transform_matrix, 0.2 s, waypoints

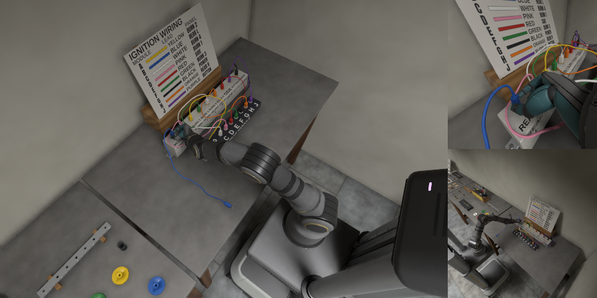R 672 -14 958, 74 34 -58, 39 -92 -4, 9, tips 13 24 104, 13 54 105, 6 37 60. Base. Camera 136 379 1873, 31 -43 -85, -81 -59 1
matrix: 0.547 0.388 0.741 0.672 0.197 -0.921 0.337 -0.014 0.813 -0.039 -0.580 0.958; gripper: 0.009; thumb: 0.013 0.024 0.104; index: 0.013 0.054 0.105; middle: 0.006 0.037 0.060
base: 0.000 0.000 0.000

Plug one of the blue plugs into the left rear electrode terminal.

matrix: 0.548 0.388 0.741 0.674 0.195 -0.921 0.338 -0.011 0.814 -0.040 -0.580 0.975; gripper: 0.012; thumb: 0.012 0.022 0.105; index: 0.012 0.056 0.105; middle: 0.006 0.037 0.061
